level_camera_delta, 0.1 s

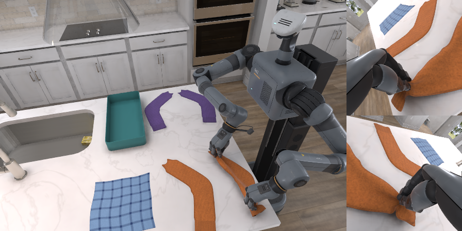R 184 853 676, -1 100 0, -80 -1 -60, 0, tips 14 42 123, 23 47 124, 6 52 125, -13 48 121. L 279 855 437, 1 100 0, 100 -1 8, 0, tips 15 -39 125, 24 -52 125, 6 -52 126, -13 -48 121. Base. Camera 899, -3 66 75, 100 5 0

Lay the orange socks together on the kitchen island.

R501477500500500500501t507531483i498483491m500489495r500501500 L500479500t506461481i498522490m500514493r500499500 B500500500
